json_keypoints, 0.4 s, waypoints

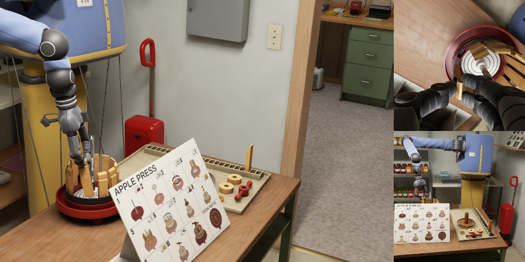R 674 -511 213, 11 16 -98, -69 72 4, 3, tips 0 -13 176, 15 12 178, -15 12 178. Camera 1909 -1496 948, -58 72 -37, 77 64 5
{"arm": {"points": [661.1, -530.3, 330.5, 682.3, -519.4, 212.3, 666.5, -502.9, 213.2], "thumb": [0.0, -13.4, 176.5], "index": [15.2, 11.8, 178.1], "middle": [-15.2, 12.0, 178.3]}}

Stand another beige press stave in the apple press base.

{"arm": {"points": [658.7, -530.7, 308.6, 681.4, -518.0, 191.0, 667.7, -503.5, 191.6], "thumb": [0.0, -1.9, 171.8], "index": [15.2, 2.0, 174.2], "middle": [-15.2, 2.1, 174.4]}}
